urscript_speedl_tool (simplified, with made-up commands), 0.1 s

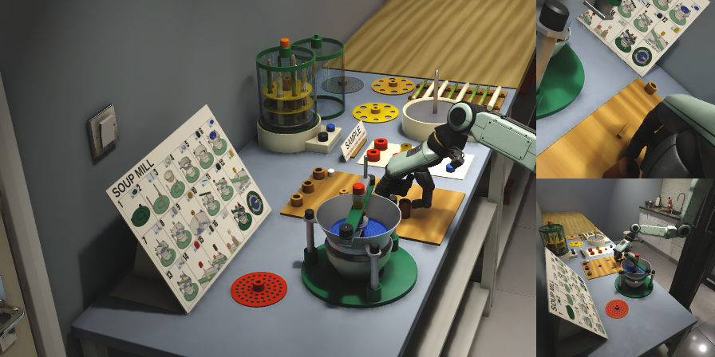R 255 1027 1656, -4 100 1, -97 -4 25, 17, tips 22 30 129, 23 81 131, 8 53 90, -13 48 79. Base. Camera 1059, -3 49 87, 100 6 0

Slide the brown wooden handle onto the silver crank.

speedl(in_tool([0.002, 0.000, 0.009, 0.00, 0.00, 0.00]), a=5)
rq_move(226)
set_thumb([0.000, 0.013, 0.000])
set_index([0.005, -0.016, 0.000])
set_middle([0.000, 0.000, 0.000])
set_ring([0.000, 0.000, 0.000])
set_base([0.000, 0.000, 0.00])
